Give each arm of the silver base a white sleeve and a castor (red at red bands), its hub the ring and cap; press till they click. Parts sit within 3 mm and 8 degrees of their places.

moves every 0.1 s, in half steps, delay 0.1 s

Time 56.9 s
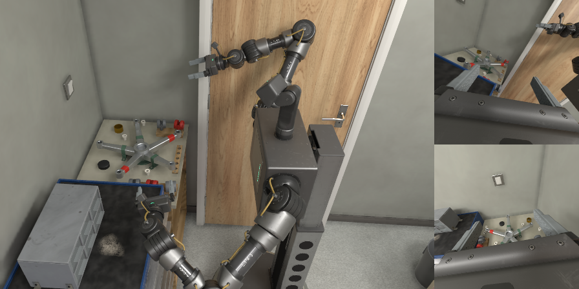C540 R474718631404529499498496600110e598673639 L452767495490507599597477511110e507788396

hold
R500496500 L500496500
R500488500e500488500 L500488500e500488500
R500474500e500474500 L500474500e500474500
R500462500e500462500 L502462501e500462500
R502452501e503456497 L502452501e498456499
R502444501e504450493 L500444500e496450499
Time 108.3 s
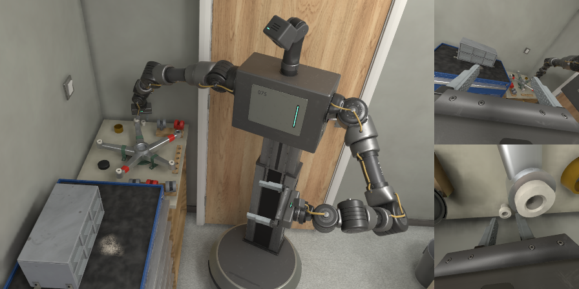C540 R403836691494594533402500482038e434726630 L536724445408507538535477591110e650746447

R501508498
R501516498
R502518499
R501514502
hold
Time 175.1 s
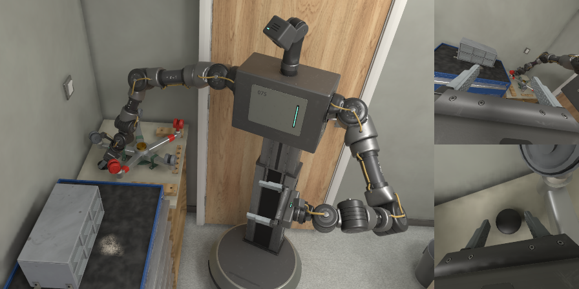C540 R366837599440580507511500599074e424722612 L536724445408507538535477591110e650746447

R495514503
R498508499
hold
hold
R500498500500500500460
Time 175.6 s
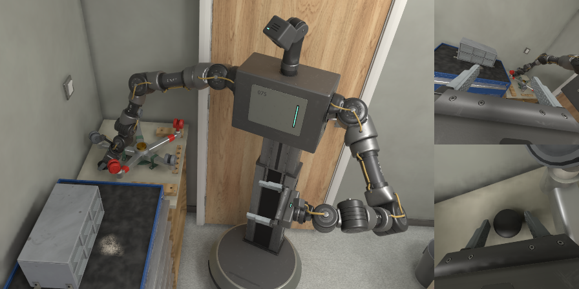C540 R365841599440580507511500599074e425726610 L536724445408507538535477591110e650746447

R500498500500500500460
R500498500500500500460
hold
R500500500500500500460
R500500500500500500490
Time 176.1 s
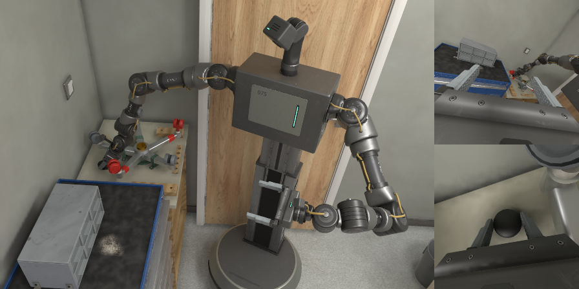C540 R365841599440580507511500599058e425726610 L536724445408507538535477591110e650746447

R500498500500500500490
R504490501500500500490
R508476500
R518454501500502500500
R531436502500506500500
R551424512500510500500
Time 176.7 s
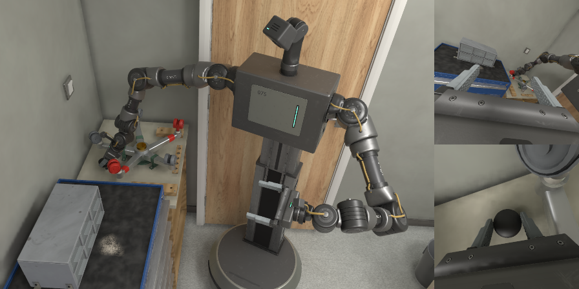C540 R367835600440580507512500599058e424721613 L536724445408507538535477591110e650746447

R569422521500512500500
R583430529500514500500
R593440532500516500500
R601456534501516498500
R603472534501516498500
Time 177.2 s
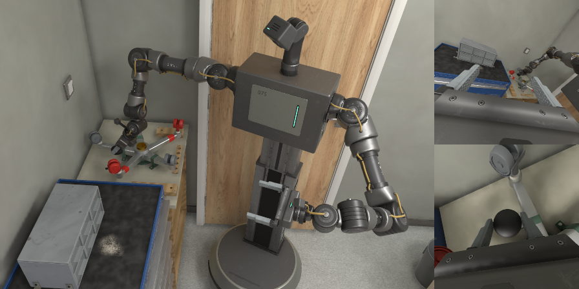C540 R386818605441580514524500597058e425702622 L536724445408507538535477591110e650746447

R597490533500516500500
R584502527500514500500
R559510518
R538510512501506498500
R517508507
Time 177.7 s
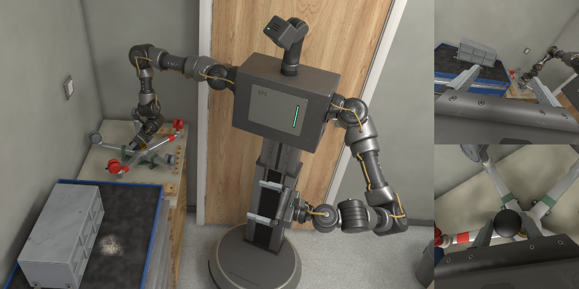C540 R406816612443580520533500594058e426699624 L536724445408507538535477591110e650746447

hold
hold
hold
R507500512
R514502525
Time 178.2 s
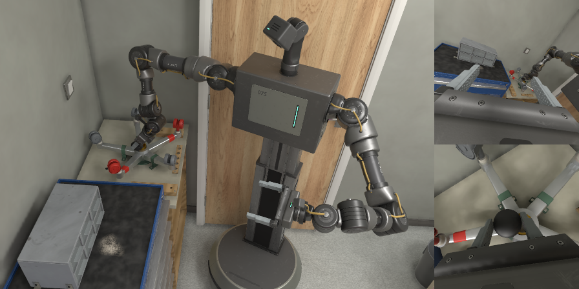C540 R407817612444580521535500594058e425700624 L536724445408507538535477591110e650746447

R519504530
R515504527
R511504520
R508506515
R504508507
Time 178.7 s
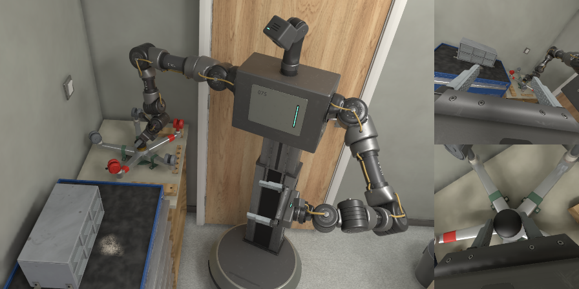C540 R411818618444580521535500594058e426700624 L536724445408507538535477591110e650746447

R501510502
R500516500
R500520500
R502524501
R500524500
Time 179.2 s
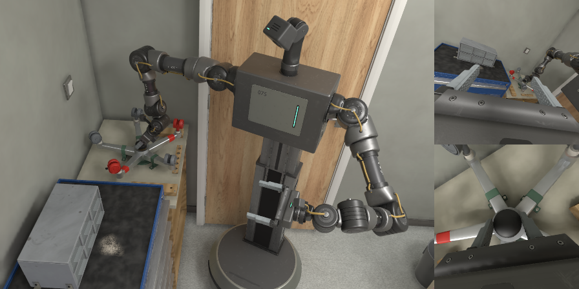C540 R411822619444580521535500594058e426703624 L536724445408507538535477591110e650746447

R500526500
R500530500
R500532500
hold
R500532500498500493500
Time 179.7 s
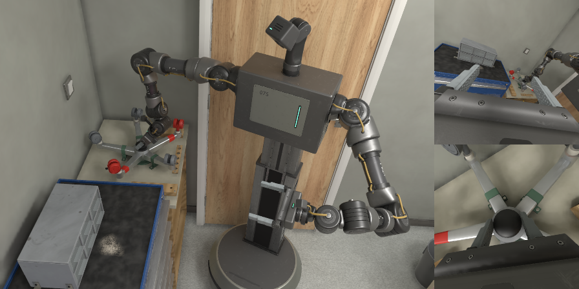C540 R411822619441578522535500594058e426706623 L538724444408507538535477591110e650746447

hold
hold
R500520500
R500510500
R500504500
R500498500
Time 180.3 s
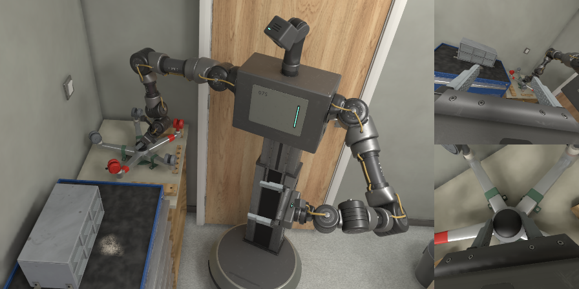C540 R411823619442579521535500594058e426705623 L537724445408507538535477591110e650746447

hold
hold
R500498500500500500514
hold
hold
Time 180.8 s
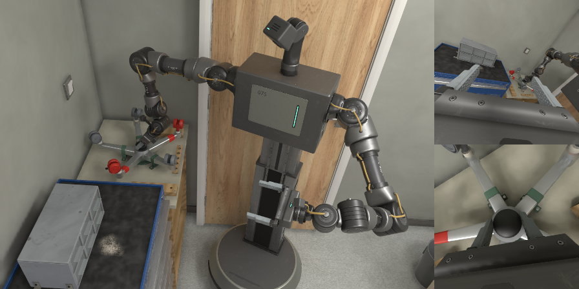C540 R411822619443580521535500594063e426704623 L536724445408507538535477591110e650746447

hold
R501498498
R502492499
R507482498
R509462496
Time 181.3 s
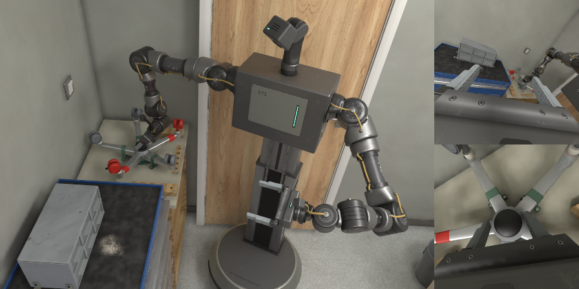C540 R412821619443580521535500594072e426704624 L536724445408507538535477591110e650746447

R514444495
R518426495
R522416494e515428523
R523420492
R521432491
